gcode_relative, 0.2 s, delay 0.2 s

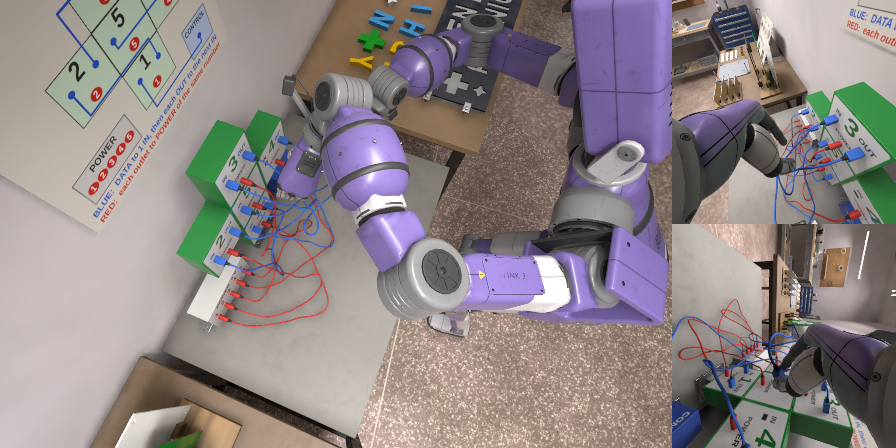R 578 71 289, 74 32 -59, -38 92 2, 3, tips 17 34 124, 17 59 126, 7 45 63, -10 43 55. L 592 184 406, 36 -16 -92, 0 -99 17, 13, tips 15 -27 124, 15 -67 125, 6 -43 74, -10 -41 66. Base. Camera 376 478 1094, 13 -33 -93, -93 -36 -1

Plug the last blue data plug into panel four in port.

T1 G91 G1 X1.1 Y5.6 Z-3.1 A-0.5 B2.2 C-5.5 S0.0
T2 G91 G1 X0.2 Y28.5 Z-29.8 A-6.0 B4.3 C-2.1 S12.5
